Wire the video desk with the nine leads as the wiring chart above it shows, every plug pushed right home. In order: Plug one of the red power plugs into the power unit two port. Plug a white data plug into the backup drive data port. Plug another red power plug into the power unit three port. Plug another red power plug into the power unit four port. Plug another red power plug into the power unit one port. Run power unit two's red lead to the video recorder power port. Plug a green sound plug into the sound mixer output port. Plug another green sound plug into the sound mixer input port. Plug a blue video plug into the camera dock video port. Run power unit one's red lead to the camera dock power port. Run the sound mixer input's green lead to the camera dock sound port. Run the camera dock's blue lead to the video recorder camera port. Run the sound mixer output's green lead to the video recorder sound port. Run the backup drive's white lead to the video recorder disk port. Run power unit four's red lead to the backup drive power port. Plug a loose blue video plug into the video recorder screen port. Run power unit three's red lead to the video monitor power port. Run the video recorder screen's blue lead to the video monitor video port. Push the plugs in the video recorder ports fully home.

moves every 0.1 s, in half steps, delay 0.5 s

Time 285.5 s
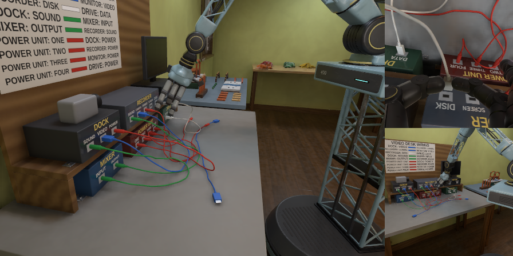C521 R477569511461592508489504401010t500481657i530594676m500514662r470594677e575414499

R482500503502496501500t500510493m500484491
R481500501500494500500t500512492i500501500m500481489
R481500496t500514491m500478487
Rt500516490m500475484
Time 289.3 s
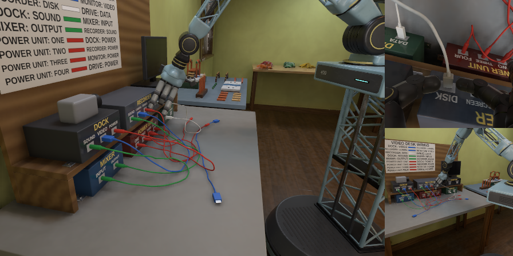C521 R469569513459590511494510401024t500475658i530611668m500522660r470605672e572418495

R513508498482508495500t500505500i500501499m500495500r500502499
R502502501m500495500r500497503
Rm500495500r500496504
R497500501498500499500t500504500m500496500
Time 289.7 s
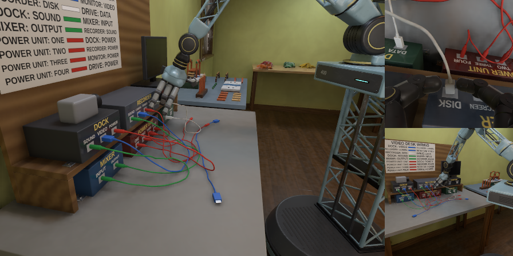C521 R472571513462592504489500401021t500477658i530623658m500521660r470619661e572418502

Rt500500499m500499500
R497500501t500503498i500497503m500493497r500499501
Rt500501500i500500501m500499500r500500499
R496500500t500501500m500498499
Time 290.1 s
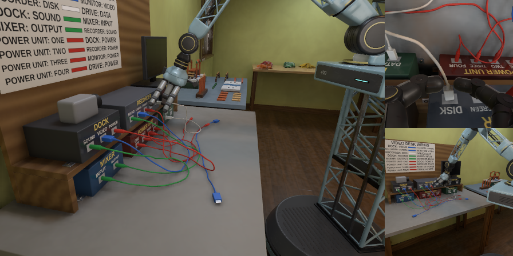C521 R474573512465593497484490402013t500481658i530625657m500517660r470626656e572419514

R493498500t500505498i500497502m500492496r500498501
R488496498t500501500i500501499m500502501r500505496
R486494497i500504497r500505496
R482494499t500500501i500503497m500504503r500508493
